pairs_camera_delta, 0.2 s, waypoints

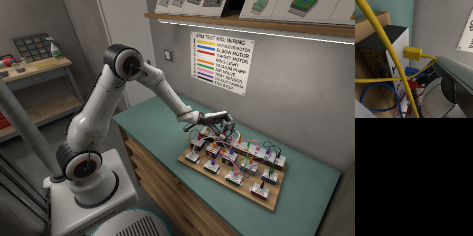R 293 103 930, 70 70 -17, 65 -51 56, 0, tips 22 54 155, 26 78 158, 9 64 89, -14 61 80, -31 59 72. Base. Camera 731, -7 -80 -60

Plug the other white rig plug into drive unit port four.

position x=-1 y=+2 z=+2 rotation rx=-0.6 ry=+0.4 rz=-0.4 thumb thumb_x=+4 thumb_y=+15 thumb_z=-8 index index_x=+3 index_y=-16 index_z=-9 middle middle_x=+0 middle_y=+0 middle_z=+0 ring ring_x=+0 ring_y=+1 ring_z=-1 little little_x=+0 little_y=+0 little_z=-1 | base forward=+0 left=+0 turn_left=+0.0
